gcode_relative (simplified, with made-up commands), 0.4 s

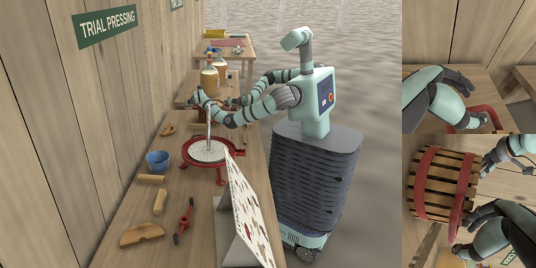R 558 34 116, 59 -60 -55, 79 56 24, 30, tips 13 18 104, 20 61 105, 5 61 105. L 770 186 115, 35 -76 -55, -79 -56 27, 39, tips 13 -13 104, 20 -65 105, 5 -63 105. Base. Camera -397 1416 816, 58 -65 -48, -75 -66 -2

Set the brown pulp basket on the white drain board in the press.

T1 G91 G1 X6.1 Y-1.8 Z-20.4 A0.0 B0.0 C0.0 S30.2
T2 G91 G1 X-2.2 Y-7.3 Z-20.2 A0.0 B0.0 C0.0 S29.8
T2 M100 (thumb) 0.1 -3.3 0.0
T2 M100 (index) 0.0 3.2 0.0
T2 M100 (middle) 0.0 4.8 0.0
